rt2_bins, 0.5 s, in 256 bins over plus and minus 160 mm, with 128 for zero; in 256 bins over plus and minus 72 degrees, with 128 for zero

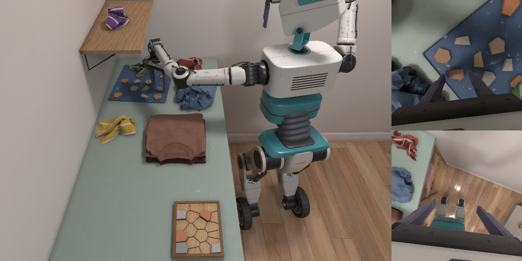R 371 -30 374, 0 0 -100, 0 -100 0, 128. L 439 615 35, 0 0 -100, 71 70 0, 73. Base. Camera -1098 760 1060, 72 -17 -67, -23 -97 0

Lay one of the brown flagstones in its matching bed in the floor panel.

0 128 128 128 128 128 128 0 128 129 119 128 128 128 189 128 128 128
